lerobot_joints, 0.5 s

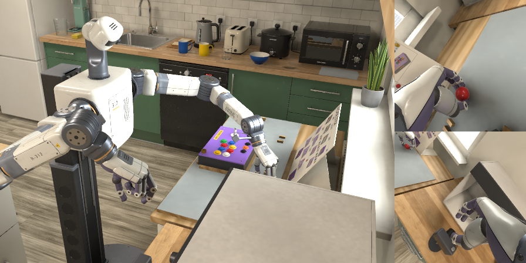R joints 98 95 -66 105 103 -84 -8, 421 -480 317, 0 0 -100, 94 35 0, 35, tips 15 22 124, 23 72 126, 6 72 125, -10 41 66, -21 39 60. L joints 79 36 -91 78 78 -44 7, 671 139 37, 0 0 -100, -80 60 0, 28, tips 15 -25 124, 24 -68 125, 7 -68 125, -10 -40 62, -21 -40 56. Torso joints 702. Camera 796 -1181 897, -26 85 -45, 95 31 2
{"right_j1.pos": 97.5, "right_j2.pos": 95.5, "right_j3.pos": -66.2, "right_j4.pos": 105.0, "right_j5.pos": 103.3, "right_j6.pos": -83.8, "right_j7.pos": -7.7, "right_grip.pos": 36, "right_thumb_x.pos": 15.2, "right_thumb_y.pos": 22.0, "right_thumb_z.pos": 124.0, "right_index_x.pos": 23.3, "right_index_y.pos": 71.8, "right_index_z.pos": 125.6, "right_middle_x.pos": 5.8, "right_middle_y.pos": 71.8, "right_middle_z.pos": 125.1, "right_ring_x.pos": -9.6, "right_ring_y.pos": 40.7, "right_ring_z.pos": 65.6, "right_little_x.pos": -21.4, "right_little_y.pos": 38.7, "right_little_z.pos": 59.6, "left_j1.pos": 78.7, "left_j2.pos": 36.5, "left_j3.pos": -90.7, "left_j4.pos": 77.9, "left_j5.pos": 78.4, "left_j6.pos": -44.0, "left_j7.pos": 7.0, "left_grip.pos": 29, "left_thumb_x.pos": 15.3, "left_thumb_y.pos": -25.4, "left_thumb_z.pos": 124.0, "left_index_x.pos": 23.7, "left_index_y.pos": -68.5, "left_index_z.pos": 124.8, "left_middle_x.pos": 6.6, "left_middle_y.pos": -68.2, "left_middle_z.pos": 124.6, "left_ring_x.pos": -9.5, "left_ring_y.pos": -40.2, "left_ring_z.pos": 61.5, "left_little_x.pos": -20.7, "left_little_y.pos": -39.7, "left_little_z.pos": 55.7, "t1.pos": 701.8}

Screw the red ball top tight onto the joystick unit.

{"right_j1.pos": 97.5, "right_j2.pos": 95.4, "right_j3.pos": -66.1, "right_j4.pos": 105.1, "right_j5.pos": 103.2, "right_j6.pos": -83.8, "right_j7.pos": -7.7, "right_grip.pos": 37, "right_thumb_x.pos": 15.8, "right_thumb_y.pos": 21.2, "right_thumb_z.pos": 124.8, "right_index_x.pos": 23.6, "right_index_y.pos": 72.6, "right_index_z.pos": 125.6, "right_middle_x.pos": 5.8, "right_middle_y.pos": 72.2, "right_middle_z.pos": 125.1, "right_ring_x.pos": -9.7, "right_ring_y.pos": 40.8, "right_ring_z.pos": 65.2, "right_little_x.pos": -21.3, "right_little_y.pos": 38.6, "right_little_z.pos": 59.7, "left_j1.pos": 85.1, "left_j2.pos": 48.7, "left_j3.pos": -90.5, "left_j4.pos": 91.2, "left_j5.pos": 80.5, "left_j6.pos": -49.2, "left_j7.pos": 10.1, "left_grip.pos": 13, "left_thumb_x.pos": 16.3, "left_thumb_y.pos": -38.1, "left_thumb_z.pos": 120.9, "left_index_x.pos": 23.3, "left_index_y.pos": -61.6, "left_index_z.pos": 123.2, "left_middle_x.pos": 6.5, "left_middle_y.pos": -61.9, "left_middle_z.pos": 122.7, "left_ring_x.pos": -10.4, "left_ring_y.pos": -41.1, "left_ring_z.pos": 57.5, "left_little_x.pos": -21.0, "left_little_y.pos": -40.7, "left_little_z.pos": 52.2, "t1.pos": 701.8}
